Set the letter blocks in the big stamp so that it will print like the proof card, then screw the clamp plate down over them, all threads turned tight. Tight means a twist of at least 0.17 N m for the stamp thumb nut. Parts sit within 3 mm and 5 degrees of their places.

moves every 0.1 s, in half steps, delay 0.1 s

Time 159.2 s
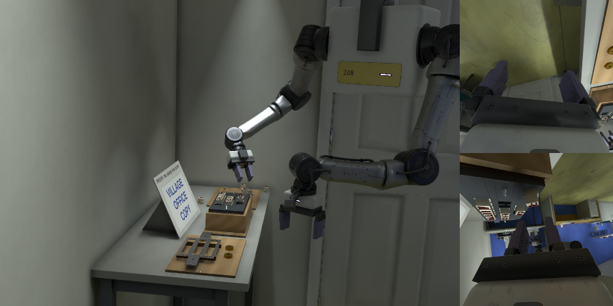C511 R520618728525578442592499538032e570540789 L554621593500600500421500562094e634576610

R501506498567500528500e487502498
R499504497561500525500
R496502498548502520500
R496502500533502515500
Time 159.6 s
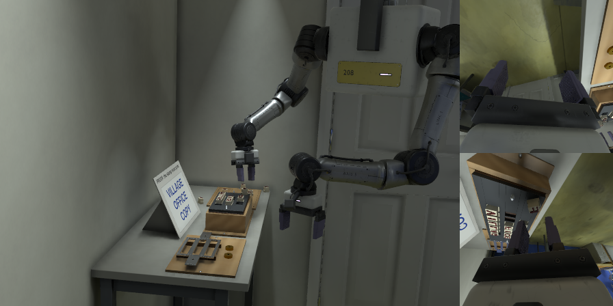C511 R520619727507599485592499539032e567539789 L554621593500600500421500562094e634575610

R499508502517500506500
R501514503
hold
hold
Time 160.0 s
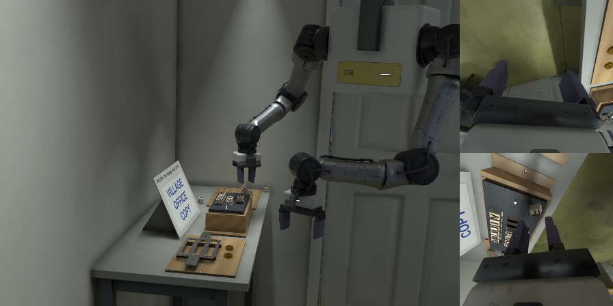C511 R520621727500600500593500538032e566543787 L554621593500600500421500562094e634575610

R500500500
hold
R500502500
R500508500502498501500
R500516500502496501500
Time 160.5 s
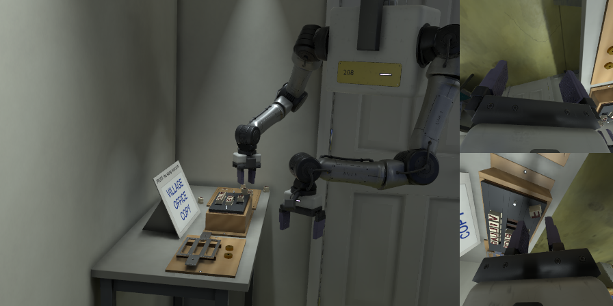C511 R520622727500600500592500538032e566543787 L554621593500600500421500562094e634575610

R501524498
R500530500
R502528501
R500524500
